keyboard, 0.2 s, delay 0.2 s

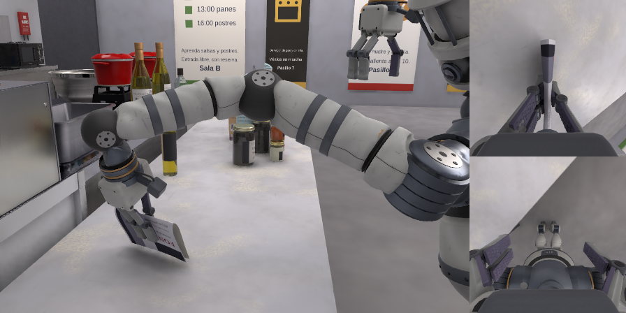R 309 77 891, 0 100 0, 80 0 60, 120. L -165 352 713, 20 92 34, 48 -39 79, 8. Camera 420, 0 28 96, 100 0 0

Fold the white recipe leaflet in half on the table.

L> a6 f11 s11 x4
